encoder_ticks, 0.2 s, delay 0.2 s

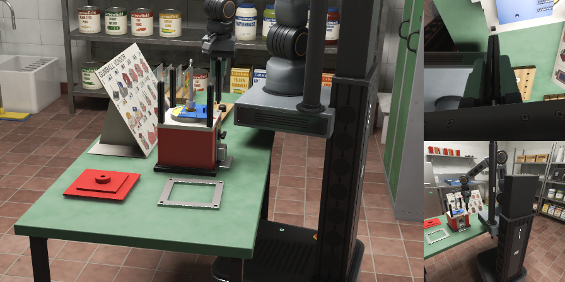R joints -65 -1 128 0 54 144, 198 292 268, 0 -1 -100, 98 19 0, 16. Torso joints 491. Base. Camera -375 1892 718, 32 -87 -37, -94 -35 2
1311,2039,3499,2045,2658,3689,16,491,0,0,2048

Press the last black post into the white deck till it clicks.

1307,2059,3504,2049,2631,3690,0,491,0,0,2048
